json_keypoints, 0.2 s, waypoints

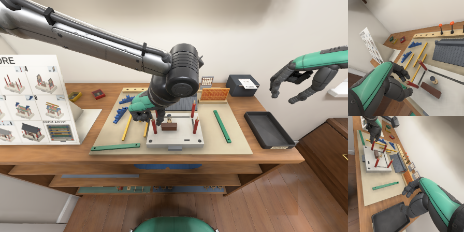R 458 -311 193, 1 1 -100, 72 69 1, 25, tips 15 27 124, 24 66 125, 6 68 125, -10 40 66, -21 39 60. L 441 66 112, 1 0 -100, -53 -85 0, 24, tips 15 -27 125, 24 -66 126, 6 -66 125, -10 -40 66, -21 -39 60. Base. Head 0 33. Camera 195 0 391, 68 0 -73, 0 -100 0
{"right": {"points": [457.1, -312.0, 313.2, 442.2, -326.9, 192.9, 474.7, -295.7, 193.5], "thumb": [14.9, 27.0, 124.4], "index": [23.6, 66.4, 125.5], "middle": [6.1, 67.8, 124.9], "ring": [-10.1, 39.8, 65.9], "little": [-21.4, 39.4, 59.6]}, "left": {"points": [439.1, 66.6, 232.4, 429.4, 47.6, 112.3, 452.4, 84.6, 112.5], "thumb": [14.7, -27.4, 124.8], "index": [23.8, -66.2, 125.5], "middle": [6.0, -65.8, 125.0], "ring": [-9.7, -40.1, 66.0], "little": [-21.4, -38.9, 59.7]}, "base": [0.0, 0.0, 0.000], "head": [0.000, 0.570]}

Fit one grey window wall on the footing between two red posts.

{"right": {"points": [546.7, -268.5, 303.7, 531.0, -276.7, 183.6, 563.6, -257.7, 183.9], "thumb": [15.3, 30.8, 123.4], "index": [23.6, 64.0, 125.0], "middle": [6.1, 66.2, 124.4], "ring": [-9.6, 40.3, 65.8], "little": [-21.3, 39.4, 59.6]}, "left": {"points": [437.1, 79.2, 275.1, 422.0, 60.9, 154.9, 455.6, 97.5, 155.3], "thumb": [14.8, -25.0, 124.8], "index": [23.8, -68.6, 125.5], "middle": [6.0, -68.8, 125.9], "ring": [-9.7, -40.4, 65.7], "little": [-21.2, -38.9, 59.8]}, "base": [0.0, 0.1, 0.000], "head": [-0.013, 0.558]}
